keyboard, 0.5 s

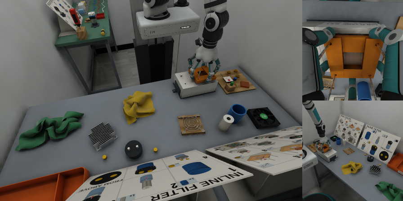R 238 480 585, -1 100 -1, 77 0 -64, 110, tips 0 -65 147, 59 -20 147, 36 50 147, -38 51 147, -57 -18 147. Base. Camera 578, -4 76 64, 100 6 0

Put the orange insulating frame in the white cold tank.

> f7 z3 thumb 1 -8 0 index 14 -9 1 middle 14 15 1 ring -12 16 2 little -18 -9 2
